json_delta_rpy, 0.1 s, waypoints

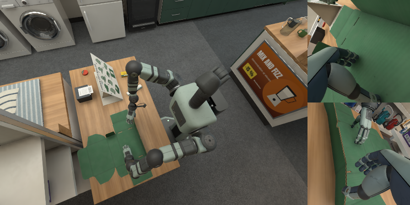R 382 -148 96, -10 9 -99, 69 72 0, 47, tips 13 11 104, 18 70 105, 3 70 105, -11 71 102. L 494 69 13, 5 -2 -100, -1 100 -2, 81, tips 12 8 103, 18 -89 104, 3 -90 105, -11 -90 102. Base. Camera 452 197 1197, -23 -35 -91, -93 36 9

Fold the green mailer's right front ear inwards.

{"right": {"position": {"x": -3.7, "y": -9.3, "z": -30.0}, "rotation": {"roll": -0.3, "pitch": -1.1, "yaw": -1.0}, "grip": 0.57, "thumb": {"thumb_x": 0.0, "thumb_y": -1.0, "thumb_z": 0.0}, "index": {"index_x": 0.0, "index_y": -1.8, "index_z": 0.0}, "middle": {"middle_x": 0.0, "middle_y": -0.5, "middle_z": 0.0}, "ring": {"ring_x": 0.0, "ring_y": -1.0, "ring_z": 0.0}}, "left": {"position": {"x": -6.1, "y": 4.6, "z": -18.1}, "rotation": {"roll": 1.5, "pitch": 1.9, "yaw": 0.3}, "grip": 0.86, "thumb": {"thumb_x": 5.1, "thumb_y": -2.0, "thumb_z": 0.6}, "index": {"index_x": 0.0, "index_y": -0.1, "index_z": 0.0}, "middle": {"middle_x": 1.6, "middle_y": 5.3, "middle_z": 2.0}}, "base": {"forward": 0.0, "left": 0.1, "turn_left": 0.0}}
